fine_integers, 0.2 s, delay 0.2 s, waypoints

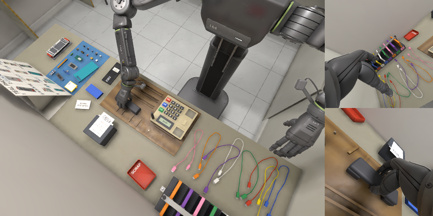R 541 -281 863, 0 0 -100, 100 2 0, 36, tips 14 14 104, 18 63 105, 3 63 105, -11 63 102, -24 59 92. L 423 332 1208, 0 0 -100, -100 0 0, 81, tips 13 10 103, 18 -89 104, 3 -90 105, -11 -90 102, -24 -88 86. Base. Camera 711 111 1738, -28 -23 -93, -58 81 -3
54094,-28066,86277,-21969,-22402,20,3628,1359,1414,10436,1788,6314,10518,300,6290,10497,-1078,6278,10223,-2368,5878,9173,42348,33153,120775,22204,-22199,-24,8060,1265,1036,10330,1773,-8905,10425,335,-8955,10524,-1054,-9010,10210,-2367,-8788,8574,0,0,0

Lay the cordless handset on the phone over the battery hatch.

53860,-27135,92468,-20226,-24038,-73,2221,1423,3668,9856,1690,5038,10229,335,5559,10290,-1048,5993,10168,-2357,5806,9171,42321,33149,120787,22212,-22202,-14,8060,1265,1036,10330,1773,-8905,10425,335,-8955,10524,-1054,-9010,10210,-2367,-8788,8574,-96,-115,-3
